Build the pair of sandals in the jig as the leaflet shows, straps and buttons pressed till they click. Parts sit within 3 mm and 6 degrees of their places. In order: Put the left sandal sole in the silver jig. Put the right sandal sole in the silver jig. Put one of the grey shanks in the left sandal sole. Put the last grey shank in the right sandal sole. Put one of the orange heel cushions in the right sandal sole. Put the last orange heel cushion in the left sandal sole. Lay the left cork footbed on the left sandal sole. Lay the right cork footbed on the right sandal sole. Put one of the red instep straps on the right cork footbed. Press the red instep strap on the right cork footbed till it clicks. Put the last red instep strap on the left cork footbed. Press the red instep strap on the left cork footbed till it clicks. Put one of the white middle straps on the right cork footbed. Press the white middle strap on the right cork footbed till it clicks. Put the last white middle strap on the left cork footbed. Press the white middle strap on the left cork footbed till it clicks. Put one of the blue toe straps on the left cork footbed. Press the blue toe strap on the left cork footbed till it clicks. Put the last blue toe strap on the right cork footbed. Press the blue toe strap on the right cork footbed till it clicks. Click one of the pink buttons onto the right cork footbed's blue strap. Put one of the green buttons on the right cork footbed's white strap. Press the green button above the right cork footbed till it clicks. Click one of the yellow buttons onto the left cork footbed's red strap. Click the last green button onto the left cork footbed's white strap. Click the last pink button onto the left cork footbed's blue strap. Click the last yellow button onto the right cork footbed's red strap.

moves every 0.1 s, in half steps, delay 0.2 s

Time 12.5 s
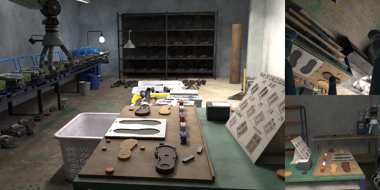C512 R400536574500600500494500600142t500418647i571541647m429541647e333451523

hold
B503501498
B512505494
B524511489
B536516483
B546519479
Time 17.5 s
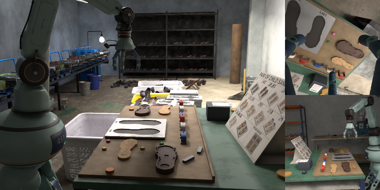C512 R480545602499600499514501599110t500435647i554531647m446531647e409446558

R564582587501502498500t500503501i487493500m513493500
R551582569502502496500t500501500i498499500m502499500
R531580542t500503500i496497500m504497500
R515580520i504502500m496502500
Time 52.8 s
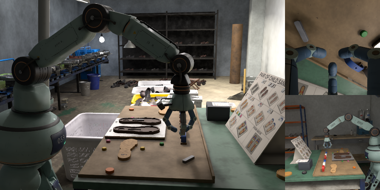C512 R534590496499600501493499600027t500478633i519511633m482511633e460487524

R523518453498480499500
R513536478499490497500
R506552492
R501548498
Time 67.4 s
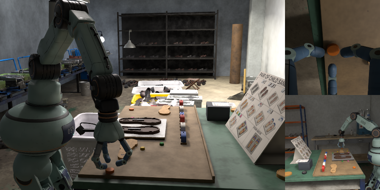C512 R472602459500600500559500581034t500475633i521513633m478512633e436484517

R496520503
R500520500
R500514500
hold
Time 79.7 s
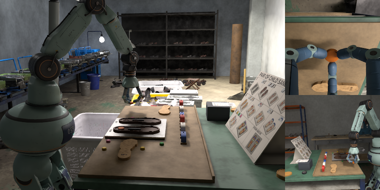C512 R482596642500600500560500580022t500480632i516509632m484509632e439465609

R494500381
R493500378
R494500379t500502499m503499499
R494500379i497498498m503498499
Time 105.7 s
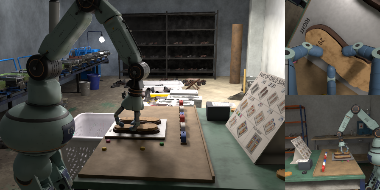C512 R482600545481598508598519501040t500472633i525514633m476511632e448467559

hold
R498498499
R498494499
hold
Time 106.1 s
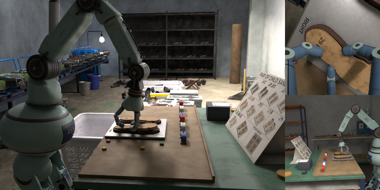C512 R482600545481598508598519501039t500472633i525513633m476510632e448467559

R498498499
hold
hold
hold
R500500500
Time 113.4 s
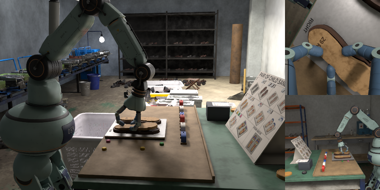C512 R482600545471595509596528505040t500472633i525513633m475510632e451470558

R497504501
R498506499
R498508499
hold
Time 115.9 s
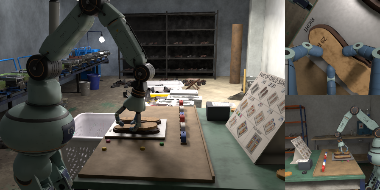C512 R482599545472595510596528507040t500472633i525514633m475510632e450470558

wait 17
R499498497519498503500
R500496496537494502500
R500498496529496501500
hold
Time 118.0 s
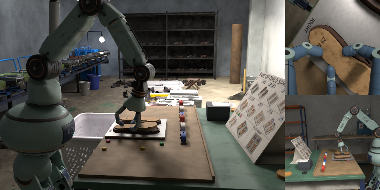C512 R482599545471594515596528509040t500472633i525514633m475511632e451471556

R499504502
hold
R498506499
R498508499
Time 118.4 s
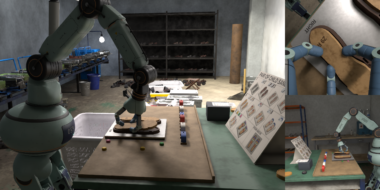C512 R482599545471592526595527514039t500472633i525513633m476510632e452473552

hold
hold
hold
hold
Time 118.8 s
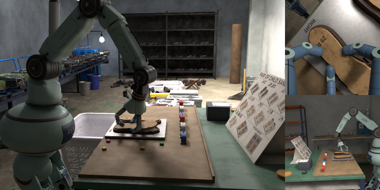C512 R482599545471592526595526514039t500472633i526513633m476509631e452473552

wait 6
Rt500499500i492498497m504501500
R497504501t500497501i496500499m500503502
R497502501t500495501i501503501m495506504
R498498499i503504502m494507504
R500492500i504504502m493508505
R500488500m493508504
R500492500i501501500m494507503
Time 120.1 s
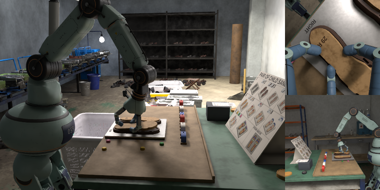C512 R482599545471592526595527514045t500468634i527516634m476511632e451473553

Rm495505502
Rm498501501
Rt500499501m499500500
hold
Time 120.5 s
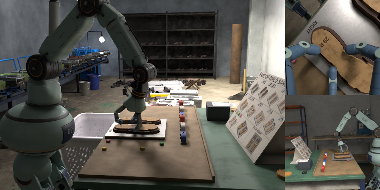C512 R482597545471592526595527514053t500467634i530518635m470519636e451472553

hold
R502502501
Rm500499500
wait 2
Rt500512498i490494498m511494498
Rt500502499i497498499m504498499
R500502500t500502499i495497498m505497498
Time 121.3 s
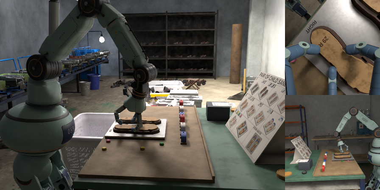C512 R482597545471592526595527514052t500466635i529517635m470517635e451472553

Rt500498499m502499498
Rt500504497i495497496m505497496
hold
Rt500506498i494496497m507497497
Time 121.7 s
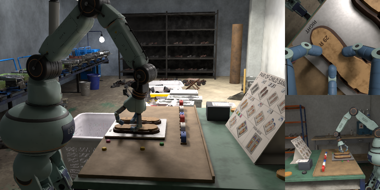C512 R482597545470592526595527514041t500470633i524514633m475514633e451472553

hold
hold
Rt500502500i499499500m503499500
Rt500502500i499500501
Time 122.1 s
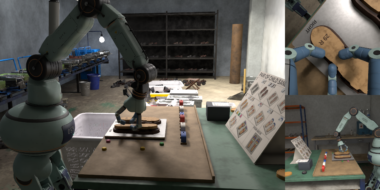C512 R482597545471592526595527514028t500477631i518510629m481511630e451472553

Rt500502500i499499501m503499500
Rt500503500i498499500m503498500
Rt500499502i503502503m498501503
hold
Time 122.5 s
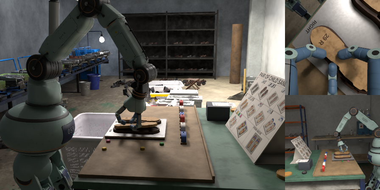C512 R482597545470592526595527514024t500479631i517509630m483510630e451472553

Rt500498501i503502502
hold
hold
hold
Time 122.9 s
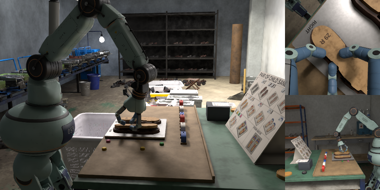C512 R482597545470592526595527514028t500478633i519511633m481511633e451472553

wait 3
R502502501
hold
R502500501
Rm500501500
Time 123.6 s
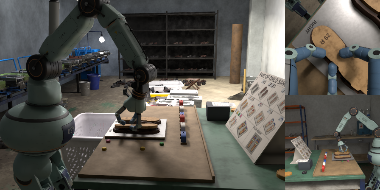C512 R482598545470592526595527514028t500478632i519511633m481511633e451472553

hold
hold
R502500496
R505500494500498500500
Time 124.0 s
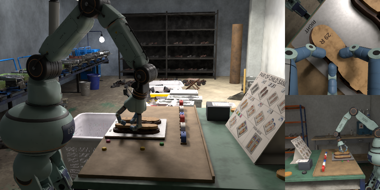C512 R483598545470592526595527514029t500478632i519511633m481511633e451472553

hold
hold
hold
hold
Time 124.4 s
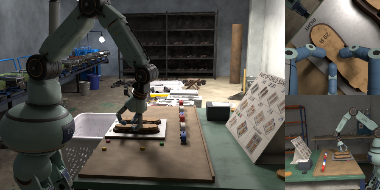C512 R483598545470592526595527515029t500478632i519511633m481511633e451473552

R499500497
R498500495500502500500
hold
hold
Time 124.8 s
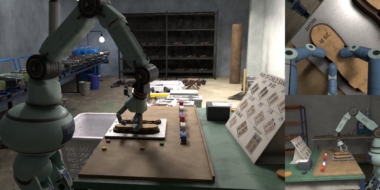C512 R483598544470592526595527515029t500478632i519511633m481511633e451473552

hold
Rt500490501i510506502m490505502
R500498500t500489502
R500496500
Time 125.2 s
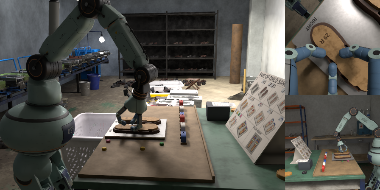C512 R483598544470592526595527514029t500478632i519511633m481512633e451473552

R500494500i504502501
R500488500
R500484500m499501500
hold
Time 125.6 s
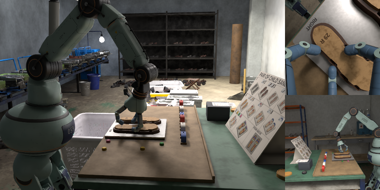C512 R483597544470592526595527514050t500467634i529517634m471516635e451472552

hold
R500500500
hold
hold
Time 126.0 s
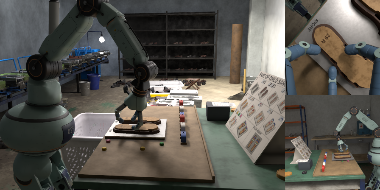C512 R483595544470592526595527514051t500467634i529517635m470517635e450471553

R498506504
R496510507
R496512507
R498512508
hold
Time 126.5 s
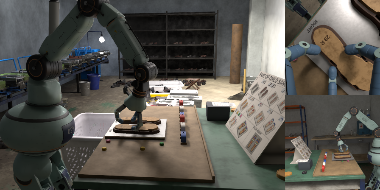C512 R483596545470592526595527514051t500467634i529517635m470517635e450472553

hold
hold
Rt500511498i490494498m510494498
Rt500502499i497498499m503498499
R500502500t500503498i498499498m503498498
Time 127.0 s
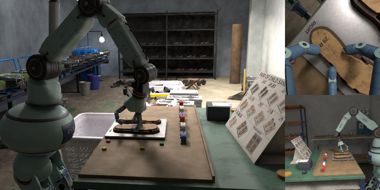C512 R482597546470592526595527514051t500467634i529517635m471517635e451472553

Rt500497500i498499498m503499498
Ri494497497m506497497
Rt500501500i492495497m508496497
hold
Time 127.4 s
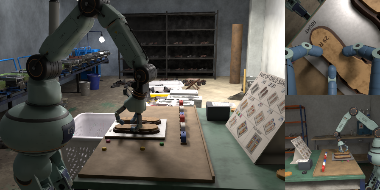C512 R482598546470592526595527514042t500471633i525514633m474514633e451472553

Rt500504498i494497499m508497498
Rt500504498i495498499m506498499
Ri496498499m505498499
Rt500502500i498499500m503498500
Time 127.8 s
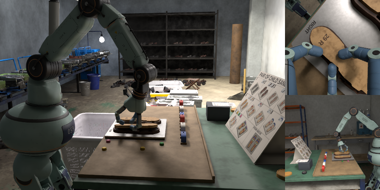C512 R482598546470592526595527514030t500472633i517510630m481510630e451472553

Rt500502500i498499500m503498500
Rt500502502i507504504m495503503
Rt500502501i508505504m494504503
Ri509506504m494505503
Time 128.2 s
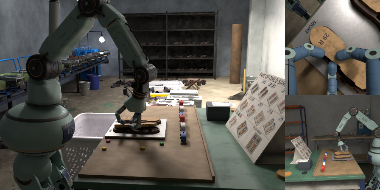C512 R482597546471592526595527514022t500476631i514508630m485508630e451472553

Ri505503502m498502501
Ri500500499
Ri498499499m501499499
hold
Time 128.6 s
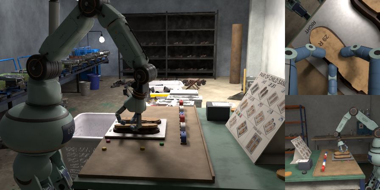C512 R482598546470592526595527514032t500477632i522513634m479512633e451472553

hold
R503500499500498500500
hold
R503500499
hold
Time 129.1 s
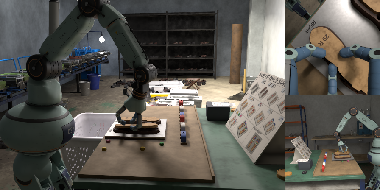C512 R483598546470592526595527514030t500477632i520512633m480512633e451472553

hold
hold
R501500498
R502500496
hold
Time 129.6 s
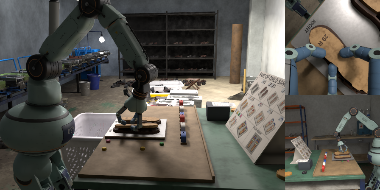C512 R483598546470592526595527515030t500477632i520512633m480512633e451472553

hold
hold
hold
R498500499500502500500
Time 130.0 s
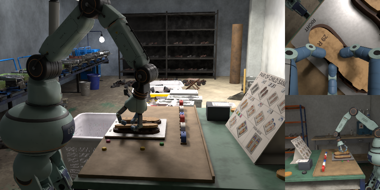C512 R483598545470592526595527515030t500477632i520512633m480512633e451473553

hold
hold
hold
Rt500490501i509505502m491505502
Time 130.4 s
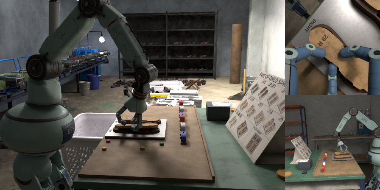C512 R483598545470592526595527514030t500477632i520512633m480512633e451473553

R500498500t500489502
R500496500m492505502
R500494500
R500488500
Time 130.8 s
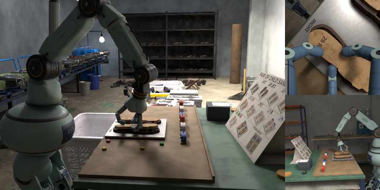C512 R483597545470592526595527514043t500470633i526515634m474515634e451472553

R500484500
hold
hold
R500500500
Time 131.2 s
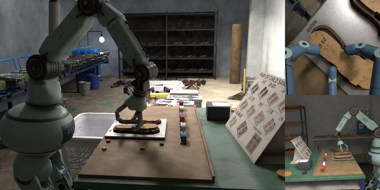C512 R483595545471592526595527514051t500466634i529517635m471517635e450471553

hold
R499498502
R499486502500502500500
R500476500497506501500
R500480500488522505500
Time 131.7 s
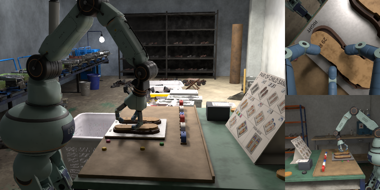C512 R483595545470592526595527514051t500466634i529517635m471517635e450471553

R500490500482540509500
R499496502474558512500
R499498502469572514500
R499500502467578513500
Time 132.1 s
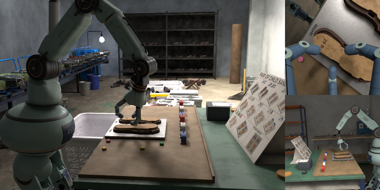C512 R483591545471593524595531496051t500466634i529517635m471517635e447468555

R499500502468578511500
R499500502468580511500
R499500502469580509500
R501500503468580507500
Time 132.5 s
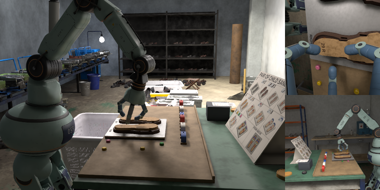C512 R483591545474595517573531439051t500466634i529517635m471517635e446466557

R499498502469580505500
R499500502470580503500
R499500502470580501500
R499500502471578499500
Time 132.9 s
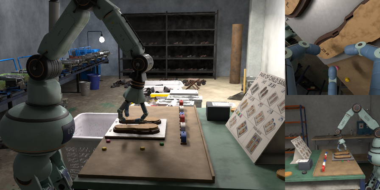C512 R483591545476597509522515404051t500466634i529517635m471517635e444464560

R499502502474572498500
R499510502482552500500
R499518502489532499500
R500514500494516499500
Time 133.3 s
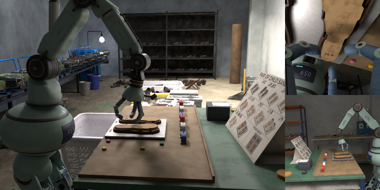C512 R483591546479598502465494406051t500466634i529517635m471517635e443462562

hold
hold
R500510500
R498522499
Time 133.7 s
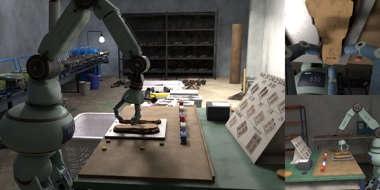C512 R483593546479598500451489414051t500466634i529517635m471517635e444463562

R498528499
R500524500
R500514500
R500504500
